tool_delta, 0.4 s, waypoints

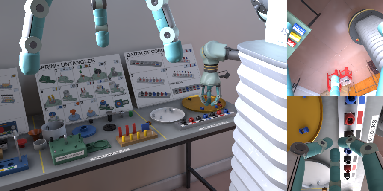R 278 484 1187, 0 100 0, -15 0 -99, 12, tips 0 -14 146, 12 7 147, -12 7 147. L -49 56 316, 0 100 0, -15 0 99, 142, tips 0 82 147, 71 -41 147, -71 -41 147. Base. Camera 553, -2 34 94, 100 5 0

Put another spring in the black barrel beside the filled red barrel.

R387481500500501517499i500500499m501500500 L501501500 B500500500
